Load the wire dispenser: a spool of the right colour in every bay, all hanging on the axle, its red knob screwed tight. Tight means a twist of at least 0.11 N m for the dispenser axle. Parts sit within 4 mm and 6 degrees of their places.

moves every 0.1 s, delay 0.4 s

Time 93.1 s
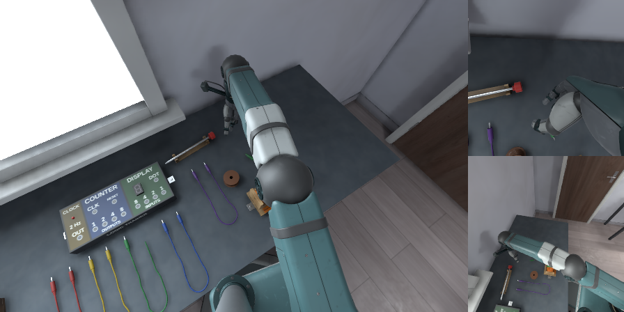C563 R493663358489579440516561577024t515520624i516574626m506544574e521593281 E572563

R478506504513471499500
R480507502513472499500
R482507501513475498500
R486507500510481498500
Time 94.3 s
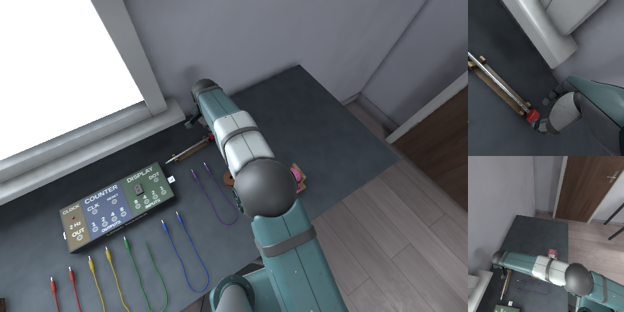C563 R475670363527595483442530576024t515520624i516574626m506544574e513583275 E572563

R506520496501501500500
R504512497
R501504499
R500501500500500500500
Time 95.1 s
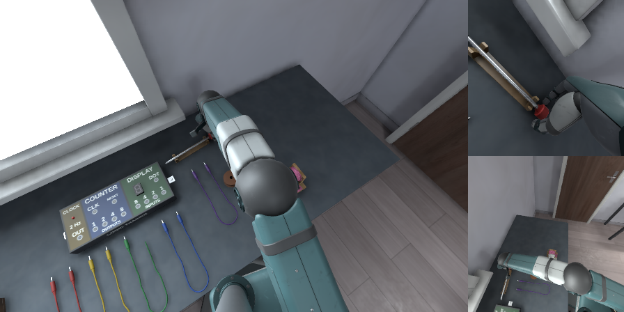C563 R477679362526595484443529577024t515520624i516573626m506544574e513584276 E572563

Rt500503499i500494498
Rt501509497i502488496m500500497
Rt501515495i503482494
Rt502518495i503482494m500500497
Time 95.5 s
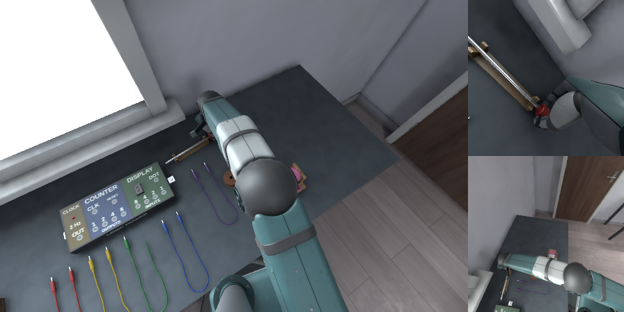C563 R477679362527595484443529576013t515527625i515565627m506544574e513584276 E572563

Rt502519495i503481494m500500497
Rt501518495m500500497
Rm500500497
Rm500500497
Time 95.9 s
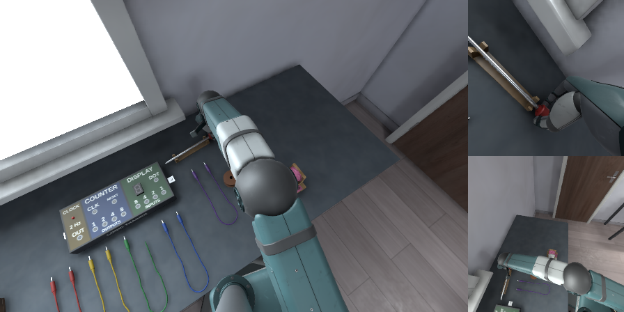C563 R477679362527595484443529576012t515527624i515563626m506544572e513584276 E572563

hold
R500498500t502522493i503478492m500500497
R500491500t503533487i505468485m500500497
R500482500t504537484i507464482m500500497
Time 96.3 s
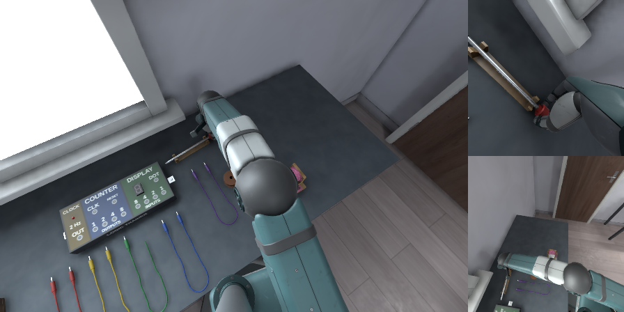C563 R477679362527595484443529577012t515527625i516563626m506544568e513584276 E572563

R500474499t504537483i507463481m500501498
R500470499t504537484m500501498
R500472500
R500478500
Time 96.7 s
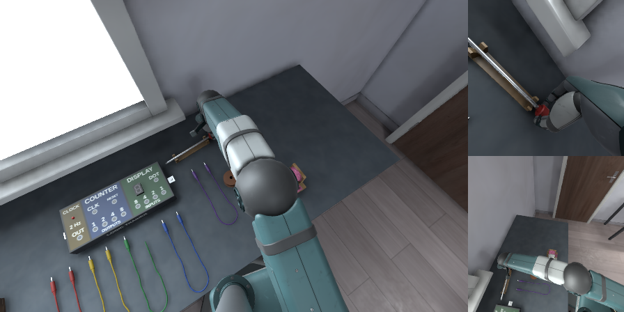C563 R477677362526595484443529577011t515528624i516563626m506544565e514582275 E572563

R500487500
Rt504535485i507464482
hold
hold
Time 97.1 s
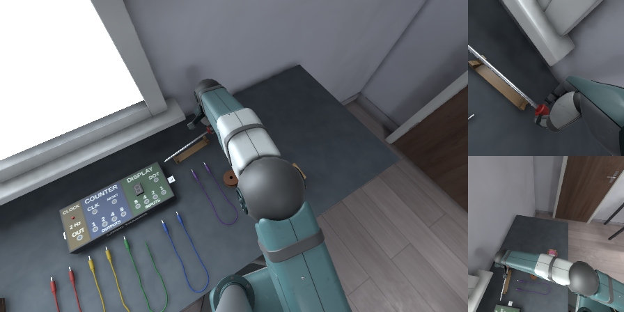C563 R477666362526595484442529577011t515528624i516563626m507545563e514577273 E572563

Rt504534485i507465483
R501499499
R508495497499501499500
R518489494497501498500
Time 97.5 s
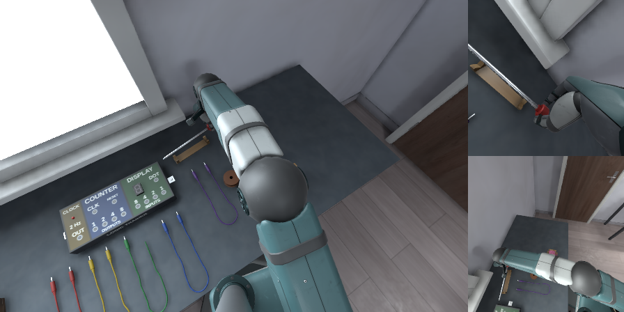C563 R478664362527595484443529576011t515528624i515563626m507545563e515577273 E572563

R534485489494502497500
R549485484492503496500
R559486481490504496500t503535485i507464482
R563487480489504496500
R565489479489504496500
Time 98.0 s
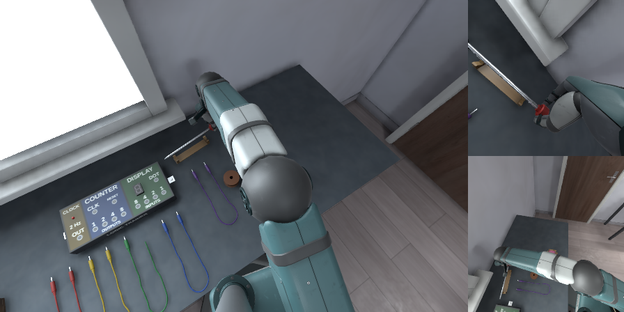C563 R483661360528594481444532576011t515528624i515563626m507545563e518572272 E572563

R565491479489505497500
R563493480489506498500
R558496482489505498500
R545499487491504499500
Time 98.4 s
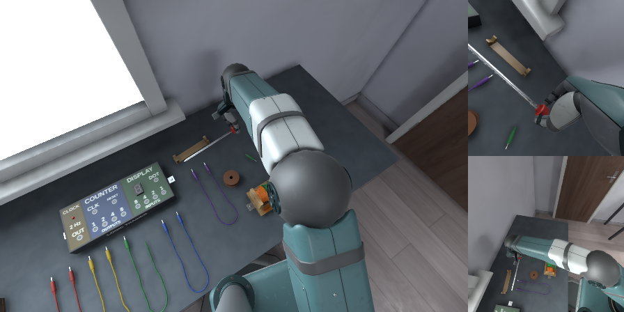C563 R507656353532589467450545574011t515528624i516563626m507545563e528564269 E572563

R530502491494503500500
R515502495
R505501498
R500500500499500500500
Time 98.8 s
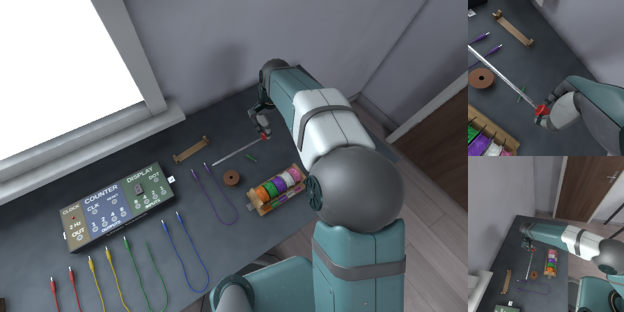C563 R531653345532582453457557570011t515528624i516563626m507545563e538561269 E572563

R500500500
hold
hold
hold
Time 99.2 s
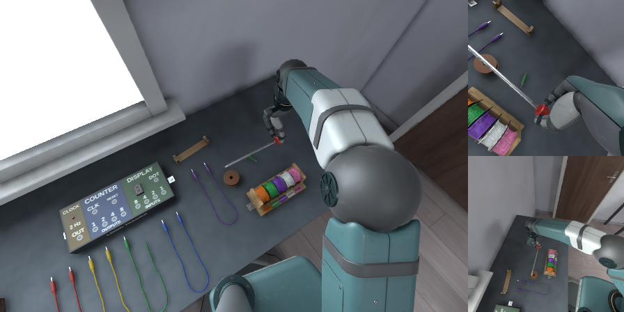C563 R537654343531580449459559569011t515528624i516563626m507545563e540561269 E572563

B500500496
B502500486
B504500470
B506500455
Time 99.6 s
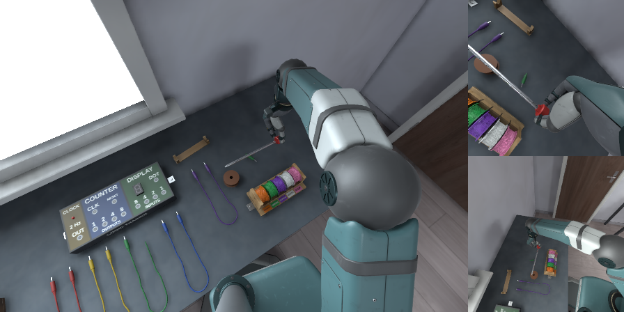C563 R537654343531580449459560568011t515528624i516563626m507545563e540562270 E572563

R502500500 B507500442
B508499432
R502499499 B509499426
B509499424
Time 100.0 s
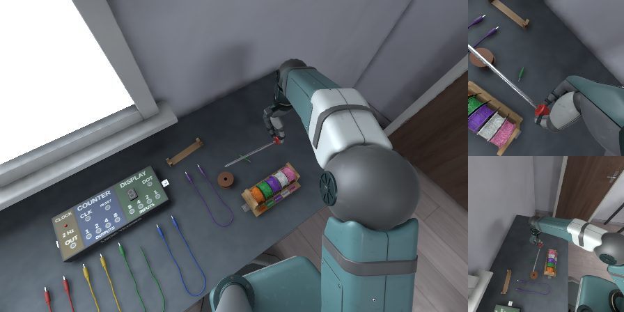C563 R537654343531580449459560568011t515528624i516563626m507545563e540562269 E572563

B509499426
B508499431
B508499440
R499500500 B506500452
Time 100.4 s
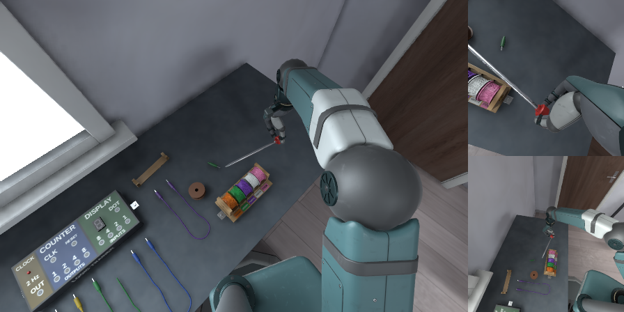C563 R537654343531580449459560569011t515528624i516563626m507545563e540561269 E572563

B504500467
R498499500 B502500483
R497499500 B504500499
B513500515
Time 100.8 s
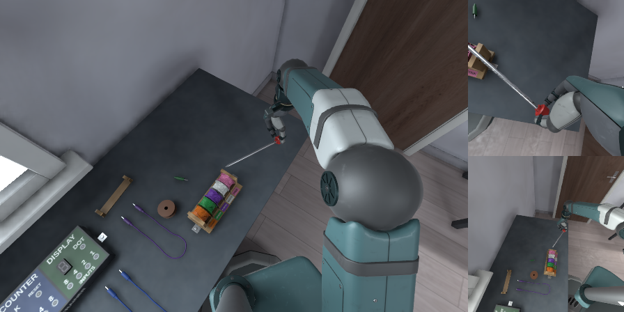C563 R537654343531580449459560569011t515528624i516563626m507545563e540562269 E572563

B525501531
R501500500 B538501546
R500500500 B549502558
B557503568
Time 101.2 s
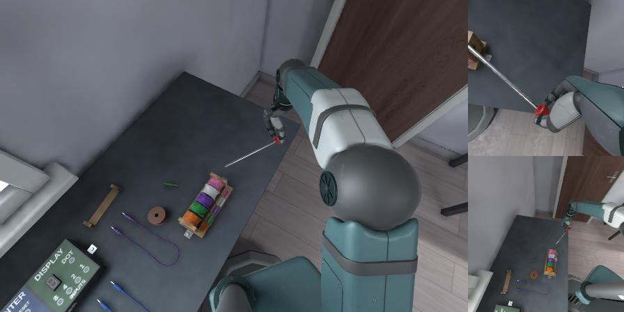C563 R537654343531580449459560569011t515528624i516563626m507545563e540562270 E572563

B562504576
B564505577
R499500500 B564505576
B561504571
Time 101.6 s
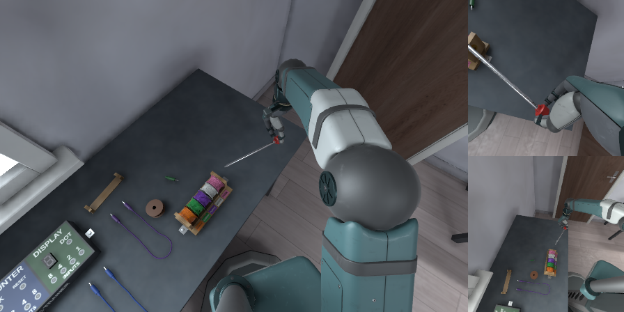C563 R536654343531580449459560569011t515528624i516563626m507545563e540562270 E572563

B555504563
R500499500t505534485 B546503554
R500499500 B535502541
B522501525
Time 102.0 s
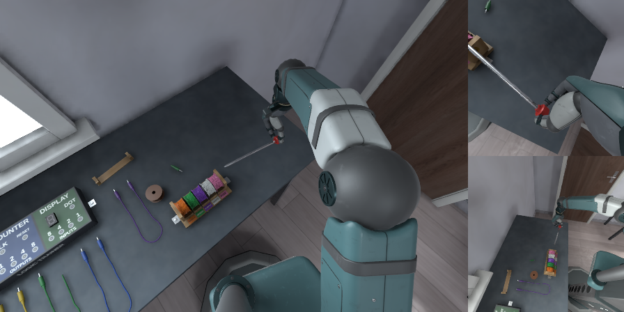C563 R536654343531580449459560568011t515528624i516563626m507545563e539562269 E572563

R501499499 B510501511
R501499499
hold
hold
